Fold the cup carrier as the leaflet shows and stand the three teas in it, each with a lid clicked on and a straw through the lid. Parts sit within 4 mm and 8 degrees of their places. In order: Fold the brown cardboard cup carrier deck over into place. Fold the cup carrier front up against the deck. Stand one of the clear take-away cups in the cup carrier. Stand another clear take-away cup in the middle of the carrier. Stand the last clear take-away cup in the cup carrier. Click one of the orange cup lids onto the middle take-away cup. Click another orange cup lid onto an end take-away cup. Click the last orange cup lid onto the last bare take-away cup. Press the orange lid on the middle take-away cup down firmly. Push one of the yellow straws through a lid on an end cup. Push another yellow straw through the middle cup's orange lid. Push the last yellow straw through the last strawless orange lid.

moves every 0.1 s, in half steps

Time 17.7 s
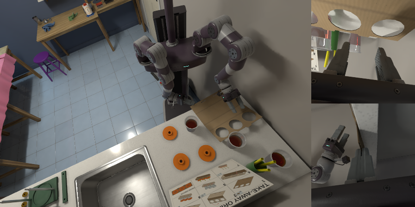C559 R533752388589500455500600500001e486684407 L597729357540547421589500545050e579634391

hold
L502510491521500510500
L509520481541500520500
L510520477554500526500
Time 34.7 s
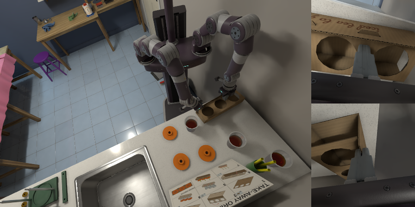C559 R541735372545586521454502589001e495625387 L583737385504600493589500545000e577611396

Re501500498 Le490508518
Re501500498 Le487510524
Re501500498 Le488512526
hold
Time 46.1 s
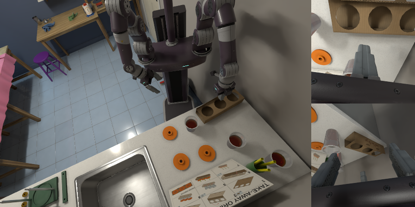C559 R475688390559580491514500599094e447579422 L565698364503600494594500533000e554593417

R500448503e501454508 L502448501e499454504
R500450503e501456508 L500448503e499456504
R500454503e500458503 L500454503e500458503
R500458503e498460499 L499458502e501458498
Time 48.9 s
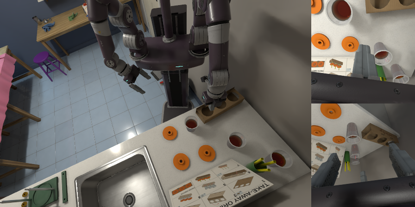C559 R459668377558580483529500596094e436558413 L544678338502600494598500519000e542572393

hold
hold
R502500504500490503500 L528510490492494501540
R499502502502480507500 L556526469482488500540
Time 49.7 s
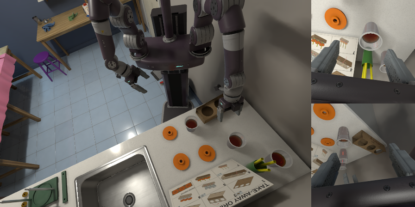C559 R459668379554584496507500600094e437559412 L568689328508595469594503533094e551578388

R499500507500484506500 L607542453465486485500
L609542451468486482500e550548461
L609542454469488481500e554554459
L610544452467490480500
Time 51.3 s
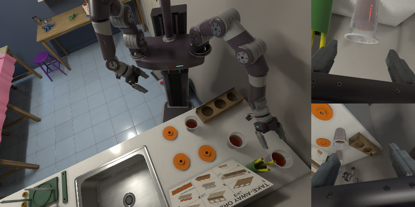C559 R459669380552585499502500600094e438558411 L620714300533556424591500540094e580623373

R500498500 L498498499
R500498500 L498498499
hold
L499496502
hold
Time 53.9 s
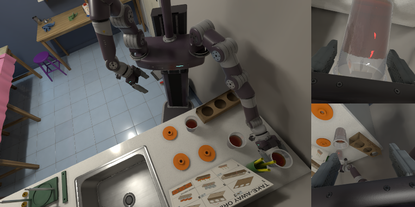C559 R459669379552585499502500600094e438558411 L628732280539531413591500541094e578665371

hold
L499498502500500500497
hold
L499496504500500500497
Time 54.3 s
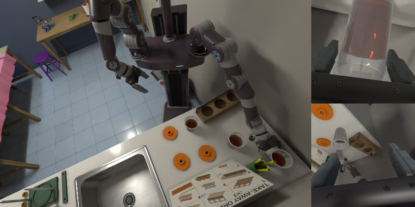C559 R459669379552585499502500600094e438558411 L628733280539531413591500541088e578665371

L499496504
L499496502500500500497
hold
L497496503500500500497
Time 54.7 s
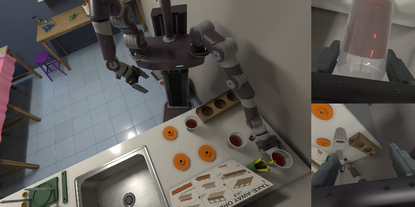C559 R459669379552585499502500600094e438558411 L628732280539531413591500541084e578665371

L497498503
L497498503500500500497
hold
L497488503500500500497
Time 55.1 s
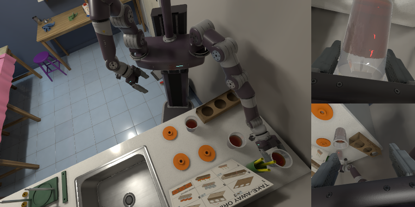C559 R459669379552585499502500600094e438558411 L628732280539531413591500541082e578665371

L499468504
L496444507498500499497
L491434513
L487428521
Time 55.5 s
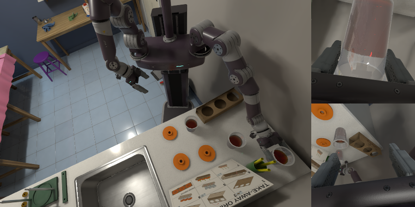C559 R459669379552585499502500600094e438558411 L627723283539531413591499541081e579653370

L485422527500500500497
L482418532
L480416533
L481418531
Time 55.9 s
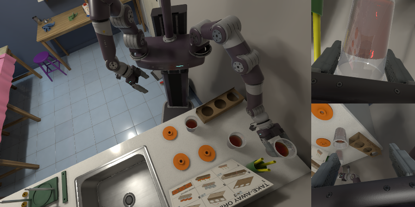C559 R459669379552585499502500600094e438558411 L623707289540532414591500542081e579634371

L481416531
L482422530
L484428528
L489448519
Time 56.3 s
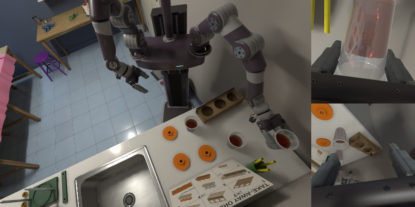C559 R459669379552585499502500600094e438558411 L619693295540532414591500542081e576617375

L495470509
hold
L499496502497500500497
hold
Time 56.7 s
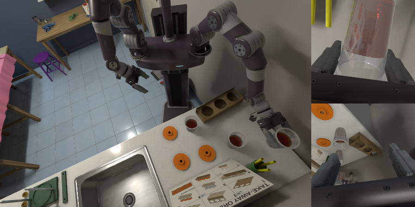C559 R459669379552585499502500600094e438558411 L619691295539531413591500541081e576615376

hold
hold
L497494503
hold
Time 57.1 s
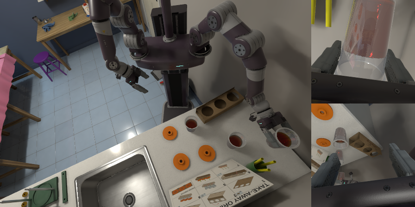C559 R459669379552585499502500600094e438558411 L619691296539531413591500541080e576615376

L497494503
L497494503
hold
hold
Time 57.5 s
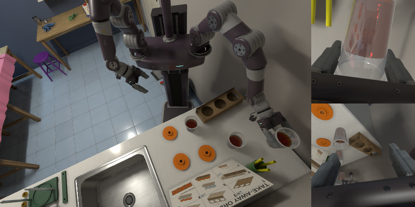C559 R459669379552585499502500600094e438558411 L619691295539531413591500541080e576614376

B500497500
B501487500
B501474501
B500461501
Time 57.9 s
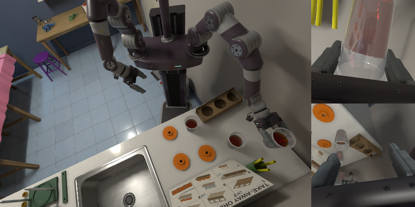C559 R454668379552585499502500600094e432558411 L614692296539531413591501542080e570614377

B500450501
B501441501
B501437502
B501435502
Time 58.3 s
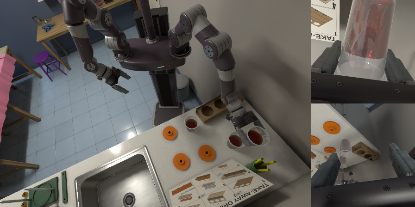C559 R427669382553585499502500600094e409558413 L587690299540530414591500542080e547614379

L506500502500500500500 B501437502
B501443501
B501451501
B501462501
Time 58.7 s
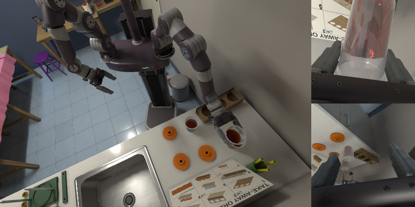C559 R405669384553585499501500600094e386558415 L565690302540530414591500542080e524614382

B500475501
hold
hold
hold
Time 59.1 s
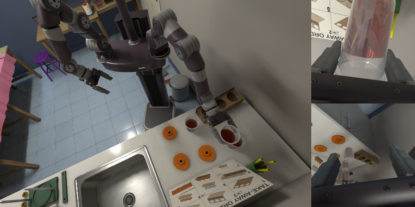C559 R401669384553585499501500600094e380558416 L562691302540531414591500542080e518615382

hold
hold
hold
hold
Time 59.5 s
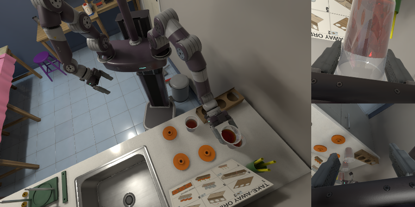C559 R401669384553585499501500600094e380558416 L562691302540531414591500542080e518614382

hold
hold
L513500527500496500500
L524502555500490500500
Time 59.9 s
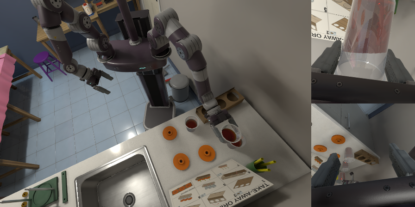C559 R402669384552585499501500600094e380558416 L564692305542531415590500544080e518614383

L533504581500484500500
L539506595498482499500
L546510603498480499500
L548512603500480500500
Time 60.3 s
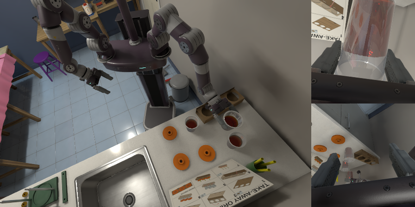C559 R402669384553585499501500600094e380558416 L572694325552531421583500555081e522613390

L550514604500480500500
L548512603500480500500
L547514604500478500500
L546514606498478499500
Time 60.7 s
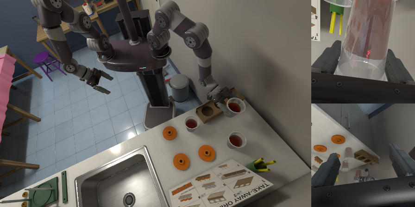C559 R402669384552585499501500600094e380558415 L582697346563531429575500566080e528613399

L546516606498478499500
L546518606500480500500
L546520606500480500500
L546524606500478500500
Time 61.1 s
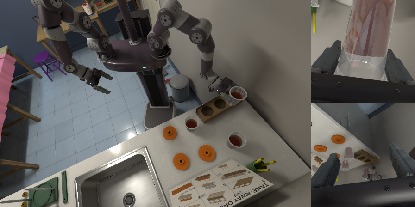C559 R402669384552585499501500600094e380558415 L591702368572531438565500576080e534616409

L541530599500478500500
L537534588500480500500
L528536569500484500500
L518534547500488500500
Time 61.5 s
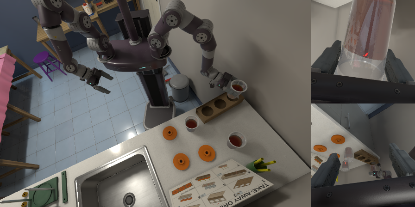C559 R402668384552585499501500600094e380558416 L599710384579531448555500584081e539623418

L507522525
L501506508
hold
L496496502500498500500
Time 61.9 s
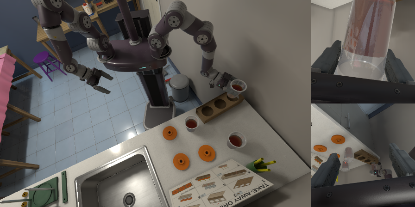C559 R402669384552585499501500600094e380558416 L599712386580531449553500585080e540626419

hold
hold
hold
hold
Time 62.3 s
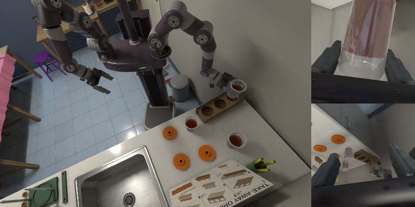C559 R402669384552585499501500600094e380558416 L599712386581531450553500585080e540626419

L499498502
hold
L499498502
hold
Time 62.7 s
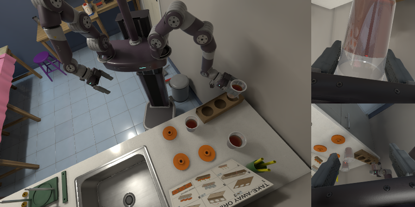C559 R402669384552585499501500600094e380558416 L599712386581531450553500585080e540626419

hold
hold
L500512503
L503530503
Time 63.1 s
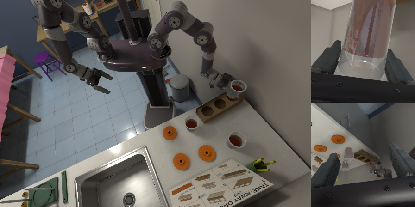C559 R402669384552585499501500600094e380558416 L600714386581531450553500585081e540627419

L503544503
L500548503
L497550503
L496548502
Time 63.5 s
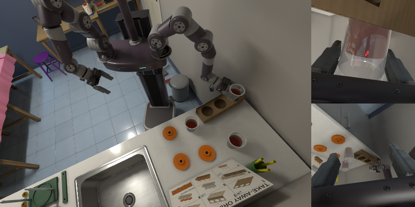C559 R402668384552585499501500600094e380558416 L601725386581531450553500585081e542638419

L496540502
L496528502
L497518503
L496516502
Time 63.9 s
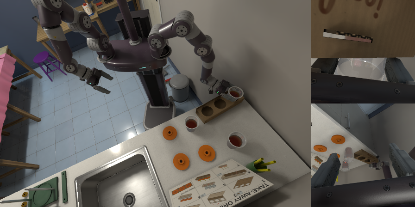C559 R402669384552585499501500600094e380558416 L601731386581531450553500585081e542645419

L496508502
L496510502502500501511
hold
L499508502
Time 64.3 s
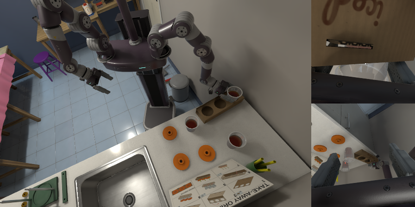C559 R402669384552585499501500600094e380558415 L600732386581531450553500585092e542647419

hold
hold
hold
hold
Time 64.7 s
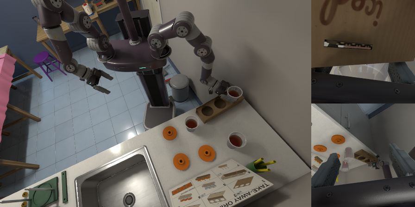C559 R402669384552585499501500600094e380558416 L600732386581531450553500585092e542647419

hold
hold
hold
hold
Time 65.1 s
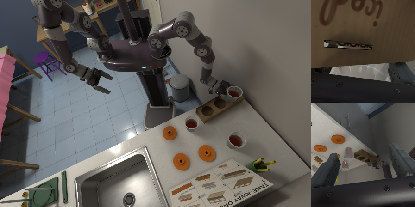C559 R402669384552585499501500600094e380558416 L600732386581531450553500585092e542647419

hold
L482486511
L466474521
L453470530
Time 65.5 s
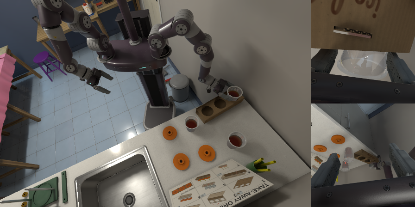C559 R402669384552585499501500600094e380558415 L596729389581532450553500585092e541644420

L446472532500498497503
L435478520504492498500
L423480500510488501500
L406482474510494506500
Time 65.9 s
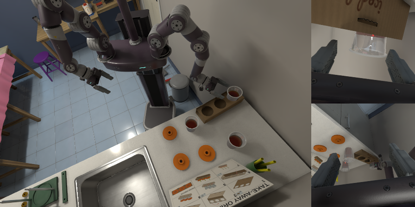C559 R402668385552585499501500600094e380558416 L582725391583534456548497588094e537638418

L392482454506504511500
L387482441501516514500
L384480439497524516500
L381478439496528517500
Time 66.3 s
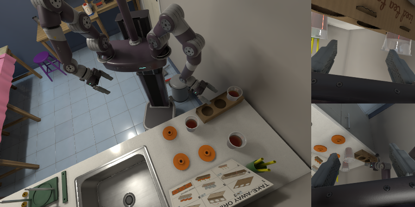C559 R402669384552585499501500600094e380558416 L558721378573543447558502581094e527630404

Re500500500 L381478439497530516500e448466441
Re499500502 L381478439502532513500e436466434
L384478439506530508500
L384476439508530507500
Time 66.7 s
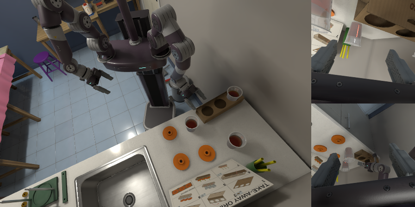C559 R402669384552585499501500600094e380558416 L534717365557550435573506568094e513623390

L381476439507532504500
L384476442508532499500
L393480447508528497500
L434494472507512498500
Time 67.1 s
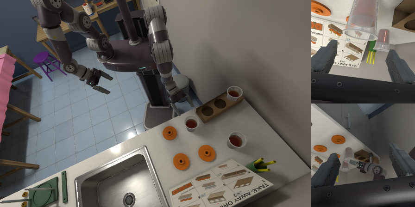C559 R401669384552585499501500600094e380558416 L512713353544555428585502553094e490615382

L479506497505496497500
L502506507503492497500
L505502504
hold
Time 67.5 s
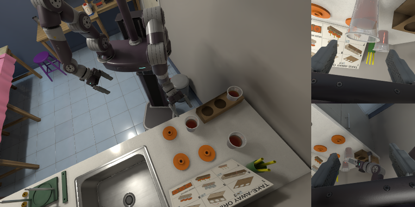C559 R401669384552585499501500600094e380558416 L512714354547555431583499556094e484615380

hold
L505522491491500495500
L513544479482500490500
L518560473478502486500
